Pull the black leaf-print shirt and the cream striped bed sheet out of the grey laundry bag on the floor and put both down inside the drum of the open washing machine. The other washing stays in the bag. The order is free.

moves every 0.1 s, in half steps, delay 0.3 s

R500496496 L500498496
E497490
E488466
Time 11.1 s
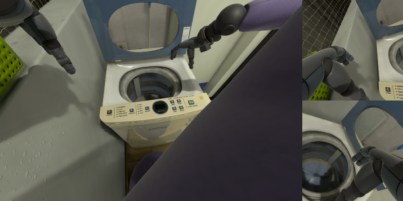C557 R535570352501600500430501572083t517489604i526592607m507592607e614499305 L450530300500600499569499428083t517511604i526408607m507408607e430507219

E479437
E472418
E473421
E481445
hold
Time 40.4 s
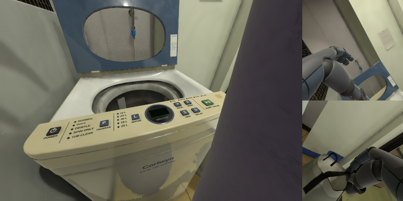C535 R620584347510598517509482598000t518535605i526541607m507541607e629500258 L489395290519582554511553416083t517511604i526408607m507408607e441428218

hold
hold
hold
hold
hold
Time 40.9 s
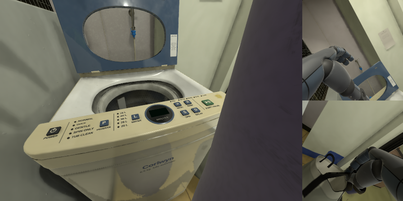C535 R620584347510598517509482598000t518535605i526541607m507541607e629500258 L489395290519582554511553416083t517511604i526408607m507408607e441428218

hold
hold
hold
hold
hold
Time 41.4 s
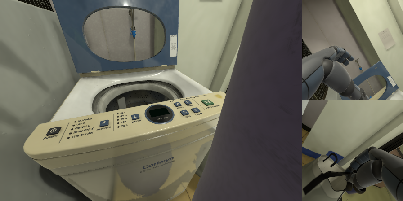C535 R620584347510598517509482598000t518535605i526541607m507541607e629500258 L489395290519582554511553416083t517511604i526408607m507408607e441428218

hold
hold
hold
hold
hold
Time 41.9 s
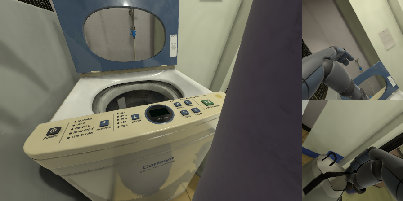C535 R620584347510598517509482598000t518535605i526541607m507541607e629500258 L489395290519582554511553416083t517511604i526408607m507408607e441428218

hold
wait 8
L500496494
R500480498e506484504 L500490494e504496502
R500472498e504482500 L502484492e508490504
R500464496500500502500e504480496 L502476492e508484502
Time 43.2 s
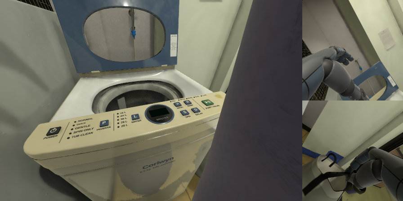C535 R620584347510598517509482598000t518535605i526541607m507541607e629500258 L489395290519582554511553416083t517511604i526408607m507408607e441428218

R500458496e504476494 L502470492e510476502
R498450498e506470494 L500462494e512470500
R498444498500500504500e508464496 L500456494e514464498
R498438496e510458494 L500450494e516460498
R500434496e510454494 L500446494e518456498
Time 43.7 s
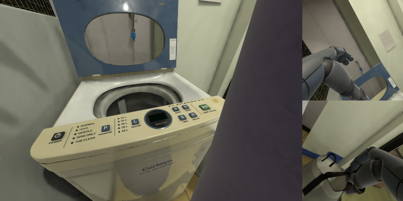C535 R621584347510598517509482598000t518535605i526541607m507541607e629503257 L490395290519582554511553416083t517511604i526408607m507408607e442429218

R500438496e510456496 L500450494e514458498
R500442498e508458498 L498454494e512460498
R498444498e508460500 L498456496e510462498
R498444498e508458498 L498456496e510460498
R500444496e508458498 L500456494e510460498
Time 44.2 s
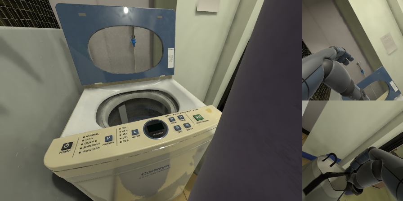C535 R621582345509598517510483598000t518535605i526541607m507541607e630505253 L490393289519582554511553416083t517511604i526408607m507408607e446429216

R500444496e508458498 L500454492e510460498
R498446496e506460498 L500456494e510462498
R498444496e506460498 L498456496e510460498
R500444498e506458500 L498456496e510460500
R500444498e506456500 L500456494e510460500
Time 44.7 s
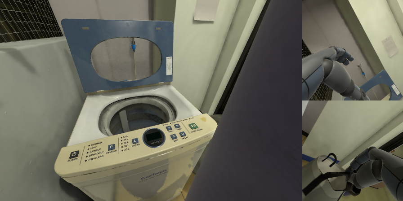C535 R618582348509598517509483598000t518535605i526541607m507541607e629507254 L488394291519582554511553416083t517511604i526408607m507408607e445430218

R500444496e506458500 L500456494e508460500
R498444496e506456498 L500454494e510458498
R498448496e506460500 L498458494e506462500
R498444496e506458500 L498458494e508460500
R500444496e506458498 L498458494e508460500
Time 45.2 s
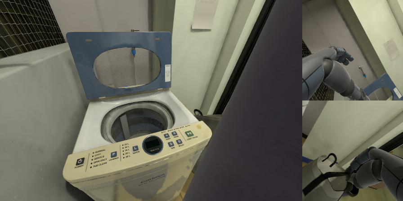C535 R618582344509598516510483598000t518535605i526541607m507541607e629510249 L487394288520582554511553416083t517511604i526408607m507408607e446431213

R500444496e506458500 L500456494e508460500
R498448496e504458500 L500458492e508462502
R498448496e504460500 L500458494e506462502
R500446496e504458500 L498456494e506460500
R500442496e504456500 L498454494e508458500
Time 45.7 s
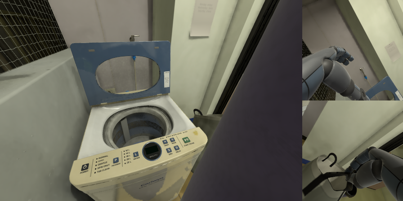C535 R615583350509598517510483598000t518535605i526541607m507541607e626511254 L484394294520582554511553416083t517511604i526408607m507408607e446431219

R500444496e504456500 L498456494e506460502
R498442496e504456500 L498456494e508458502
R498446496e504458500 L498458494e506460502
R498446496e502458500 L500458494e506462502
R500446496e502458500 L500456494e506460502
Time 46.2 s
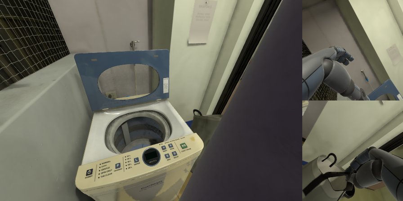C534 R614583350509598517509483598000t518535605i526541607m507541607e625515253 L483395293519582554511553416083t517511604i526408607m507408607e446433217

R500444496e502458500 L500456492e506458502
R500442496e504456500 L498454492e506458502
R498444496e502456500 L498456494e508460502
R498444496500500500500e502458500 L498456494e508460504
R500446496e500460500 L500458494e506460504
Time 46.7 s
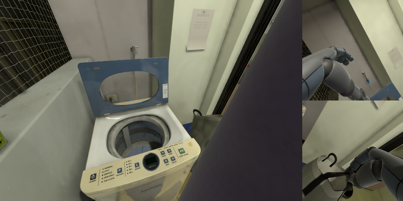C535 R617585353509598517507483598000t518535605i526541607m507541607e628517255 L487397294518582554513553416083t517511604i526408607m507408607e451434218

R500448496e498460498 L500460494e504462504
R498454496e496464500 L500468494e500468506
R498462496e496472500 L500474492e500476506
R500472496e496488502 L498482492e504486506
R500478496e498496500
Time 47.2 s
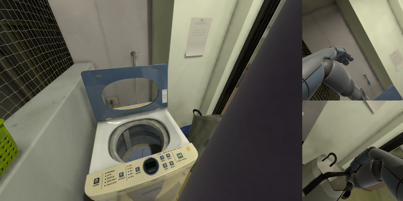C534 R616583350510598516510483598000t518535605i526541607m507541607e623517251 L484395295520582554510553416083t517511604i526408607m507408607e446433220

Re502498502 L500494494
Re506494504
Re506492506
Re506492506
Re506494506
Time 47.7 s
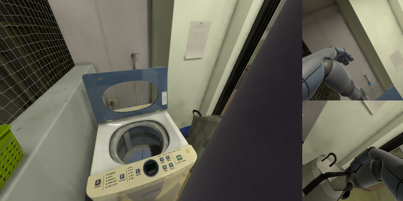C535 R620591348510598516510483598000t518535605i526541607m507541607e626526248 L488403292520582554511553416083t517511604i526408607m507408607e451441218

Re506494506
Re506494506
Re506494506
Re506494506
Re506492506
Re504494506
Re504494506
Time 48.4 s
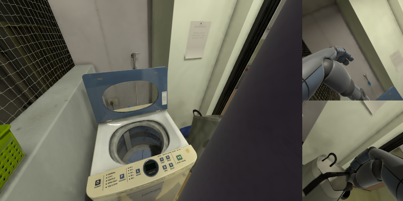C535 R620591348510598516510483598000t518535605i526541607m507541607e626526248 L488402292520582554511553416083t517511604i526408607m507408607e451441218

Re506494506
Re506494506
Re506494506
Re506494506
Re506494506
Re506494506
Re504494506
R502484502500500496500e502496510
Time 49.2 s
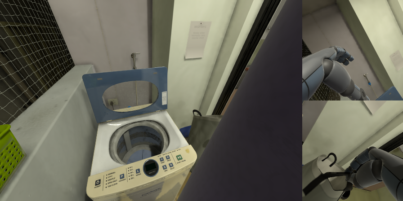C535 R620591348510598516510483598000t518535605i526541607m507541607e626526248 L488402292520582554511553416083t517511604i526408607m507408607e451441218

R508480512500502490500e500502520
R508474524498504484500e500504530
R504466532496504480500e502504540
R500458534494504480500e506498548
R496452536492504482500e508492556
R492442536488504484500e510484562
